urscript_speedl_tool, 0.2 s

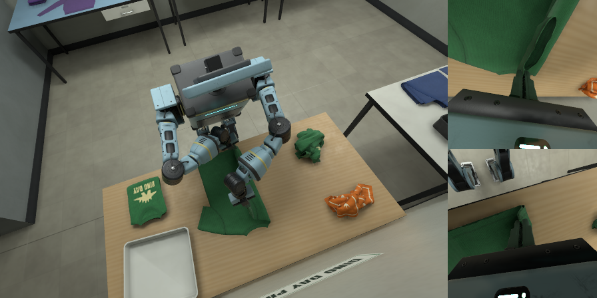R -16 1073 610, 35 93 13, 88 -37 31, 4. L 41 1018 253, 27 94 -21, 92 -19 35, 3. Base. Camera 1131, -6 87 49, 100 7 0

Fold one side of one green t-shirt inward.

speedl(in_tool([-0.001, -0.035, 0.012, -0.19, 0.01, 0.00]), a=5) # right
rq_move(242) # right
speedl(in_tool([0.023, -0.104, 0.066, -0.09, -0.12, 0.00]), a=5) # left
rq_move(242) # left
set_base([0.000, 0.000, 0.00])
